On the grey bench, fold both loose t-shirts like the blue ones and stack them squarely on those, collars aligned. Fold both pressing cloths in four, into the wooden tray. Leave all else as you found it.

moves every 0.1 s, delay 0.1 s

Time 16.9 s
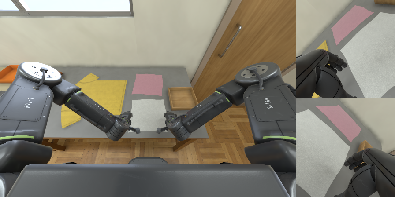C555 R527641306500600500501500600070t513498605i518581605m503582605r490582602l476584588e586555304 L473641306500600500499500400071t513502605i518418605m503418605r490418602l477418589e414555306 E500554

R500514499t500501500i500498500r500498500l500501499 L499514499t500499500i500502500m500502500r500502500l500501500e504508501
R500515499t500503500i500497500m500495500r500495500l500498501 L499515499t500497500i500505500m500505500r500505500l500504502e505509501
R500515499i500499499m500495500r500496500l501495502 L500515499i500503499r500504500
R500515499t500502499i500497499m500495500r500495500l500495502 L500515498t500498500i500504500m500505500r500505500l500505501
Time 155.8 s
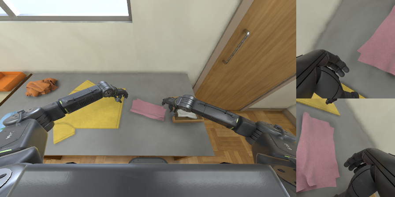C555 R533644333500600500445500583064t512501605i517578606m504578605r490579602l477580590e607590270 L454648354495600493443492418040t512487604i518434605m503434605r489435602l477433592e395583283 E500554

Ri500501500
hold
hold
R496500499500499500500
R492500500500497500500
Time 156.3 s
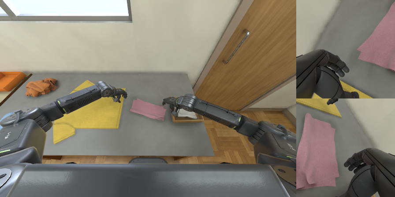C555 R533644333500600500443500582066t512500604i517579606m504578605r490579602l477580590e607590270 L453648354495600493442492419040t512487604i518434605m503434605r489435602l477433592e395583283 E500554

R487500502500495500500
R484500503500493500500
R482500503500492500500
R481501503500492500500
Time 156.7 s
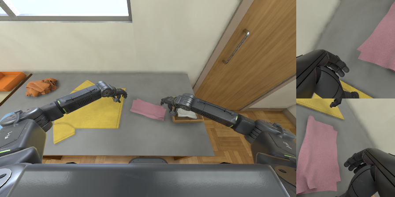C555 R530644334500600500440500580066t512500604i517579606m504578605r490579602l477580590e605591272 L453648354495600493442491419040t512487604i518434605m503434605r489435602l477433592e395583283 E500554

R480502503500491500500
R479502504501490500500t500501500i500499499
R478503504501489500500e486500516
R478504505501489501500
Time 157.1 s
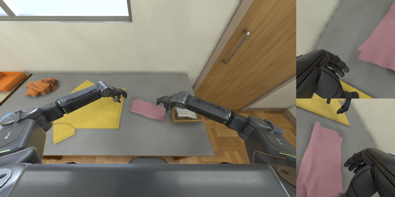C555 R523645335500600500432500573066t512500604i517579606m504578605r490579602l477580590e601592276 L453648354495600493442491419040t512487604i518434605m503434605r489435602l477433592e395583283 E500554

R478504505500489501500
R479506505500489501500r500499500l500499500
R478506504501488500500
R479507504501488500500
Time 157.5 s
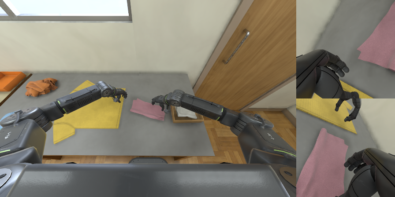C555 R516646337499600500423499564065t512501604i517578605m504578605r490579602l477580590e596592281 L453648354495600493442491419040t512487604i518434605m503434605r489435602l477433592e395583283 E500554

R480507504501488500500l500499500
R481508504500487501500l501499501
R482509504500487501500
R483509504500488501500
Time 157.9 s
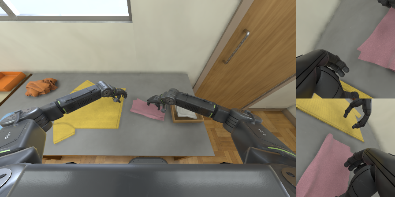C555 R509649339499600500415499552065t512501604i517578605m504578605r490578602l477578590e590593286 L453648354495600493442491419040t512487604i518434605m503434605r489435602l477433592e395583283 E500554

R484510503501489500500l500501500
R485510504501490500500
R486512503501491500500
R487514503500492501500
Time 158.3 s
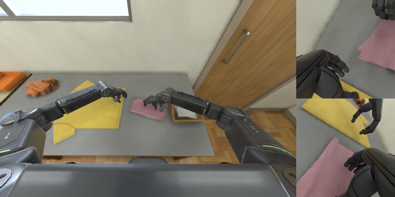C555 R504653340499600501408499540065t512501604i517578605m504578605r490578602l477578590e584593289 L453648354495600493442491419040t512487604i518434605m503434605r489435602l477433592e395583283 E500554

R490516502500494500500
R493516502500495500500
R496515500
R499514500
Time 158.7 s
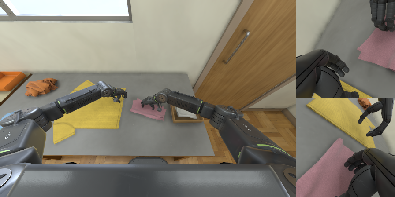C555 R500658342499600500405499533065t512501604i517578605m504578605r490578602l477578590e579595291 L453648354495600493442491419040t512487604i518434605m503434605r489435602l477433592e395583283 E500554

R500512499
R501510499
R501507499
hold
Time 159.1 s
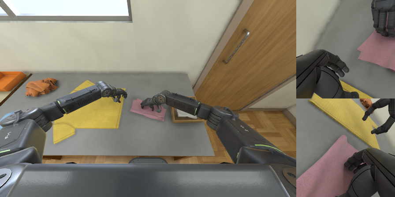C555 R499662342499600500405499532065t512501604i517578605m504578605r490578602l477578590e577596291 L453648354495600493442492419040t512487604i518434605m503434605r489435602l477433592e395583283 E500554

R501503498500499500500
Rm500499500
hold
Rt500501501
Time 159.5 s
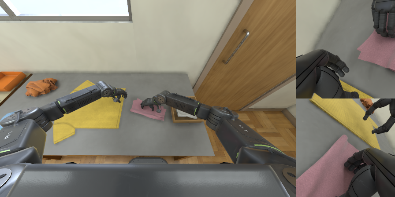C555 R499662342499600501405498531065t512500604i517578605m503578605r490578602l477578590e576597291 L453648354495600493442492419040t512487604i518434605m503434605r489435602l477433592e395583283 E500554

Rt500503501i500498501m500498501r500498500l500499500
hold
Rt500501500i500497500m500499500r500495500l499497501
R501503499t500507500i500495500m500498500r500494500l499497500
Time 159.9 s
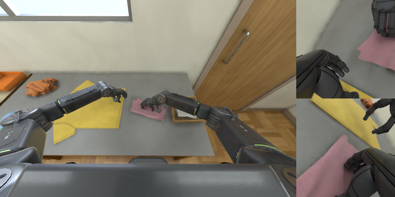C555 R499662342499600501405499531064t513501605i517576606m503578605r490577602l478575592e576596291 L453648354495600493442492419040t512487604i518434605m503434605r489435602l477433592e395583283 E500554

R501503499500500501500t500513500i500493500m500496500
Rt501517500i500492500m500495500r500497500l500499499
Rt501517500i500493500m500494500r500497500l499500499
Rt501517499i500493500m500494500r500495500l499498499
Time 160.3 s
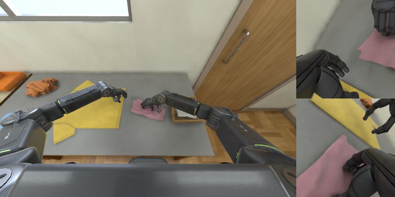C554 R499662342499600501405499531049t512508605i517567605m503573605r490571602l478569593e576596291 L453648354495600493442492419040t512487604i518434605m503434605r489435602l477433592e395583283 E500554

Rt501515498i500493499m500493499r500494500l499497498
Rt501511498m500494499r500493500l500495498
R500503498t501506499
Rt500498501i500502501m500499501r500499500l500501500
